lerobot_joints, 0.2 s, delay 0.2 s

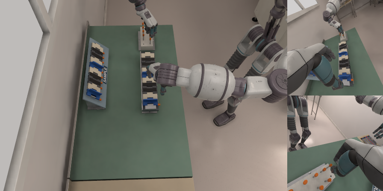R joints 86 61 -86 90 119 -71 -81, 627 -317 140, 0 0 -100, -20 98 0, 9, tips 21 37 153, 23 79 155, 9 54 93. L joints 92 34 -75 68 111 -77 -61, 801 126 269, 0 0 -100, 3 100 0, 94, tips 21 0 153, 30 -115 155, 6 -115 155. Torso joints 548. Base. Camera 1166 728 1282, -23 -47 -85, -91 42 1
{"right_j1.pos": 85.6, "right_j2.pos": 60.8, "right_j3.pos": -85.7, "right_j4.pos": 90.3, "right_j5.pos": 119.1, "right_j6.pos": -71.5, "right_j7.pos": -81.0, "right_grip.pos": 8, "right_thumb_x.pos": 21.5, "right_thumb_y.pos": 37.0, "right_thumb_z.pos": 153.0, "right_index_x.pos": 23.2, "right_index_y.pos": 79.1, "right_index_z.pos": 155.2, "right_middle_x.pos": 8.8, "right_middle_y.pos": 54.5, "right_middle_z.pos": 93.2, "left_j1.pos": 92.3, "left_j2.pos": 33.6, "left_j3.pos": -75.2, "left_j4.pos": 67.7, "left_j5.pos": 111.1, "left_j6.pos": -76.9, "left_j7.pos": -61.2, "left_grip.pos": 79, "left_thumb_x.pos": 21.4, "left_thumb_y.pos": -0.1, "left_thumb_z.pos": 153.1, "left_index_x.pos": 29.5, "left_index_y.pos": -114.8, "left_index_z.pos": 154.7, "left_middle_x.pos": 5.5, "left_middle_y.pos": -114.9, "left_middle_z.pos": 154.6, "t1.pos": 548.2, "forward.pos": 0.0, "left.pos": 0.0, "turn_left.pos": 0.0}

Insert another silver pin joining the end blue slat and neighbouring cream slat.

{"right_j1.pos": 84.3, "right_j2.pos": 60.3, "right_j3.pos": -85.6, "right_j4.pos": 89.8, "right_j5.pos": 118.7, "right_j6.pos": -70.7, "right_j7.pos": -81.7, "right_grip.pos": 8, "right_thumb_x.pos": 22.2, "right_thumb_y.pos": 37.1, "right_thumb_z.pos": 153.0, "right_index_x.pos": 23.1, "right_index_y.pos": 79.0, "right_index_z.pos": 155.2, "right_middle_x.pos": 8.8, "right_middle_y.pos": 54.3, "right_middle_z.pos": 92.7, "left_j1.pos": 92.3, "left_j2.pos": 33.6, "left_j3.pos": -75.2, "left_j4.pos": 67.7, "left_j5.pos": 111.1, "left_j6.pos": -76.9, "left_j7.pos": -61.2, "left_grip.pos": 80, "left_thumb_x.pos": 21.5, "left_thumb_y.pos": -0.1, "left_thumb_z.pos": 153.0, "left_index_x.pos": 29.5, "left_index_y.pos": -114.8, "left_index_z.pos": 154.7, "left_middle_x.pos": 5.6, "left_middle_y.pos": -115.5, "left_middle_z.pos": 154.6, "t1.pos": 548.1, "forward.pos": 0.0, "left.pos": 0.2, "turn_left.pos": 0.0}
